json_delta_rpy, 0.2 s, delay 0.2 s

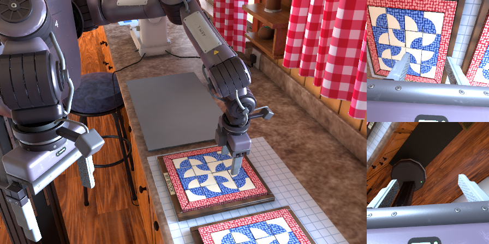R 469 -336 360, 0 0 -100, 0 -100 0, 110. L 570 148 135, -11 13 -99, 65 -74 -17, 64. Base. Camera 826 -625 762, -39 76 -53, 90 44 -2

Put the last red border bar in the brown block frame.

{"left": {"position": {"x": -3.3, "y": 23.5, "z": 25.4}, "rotation": {"roll": -1.5, "pitch": -1.7, "yaw": 0.0}}}
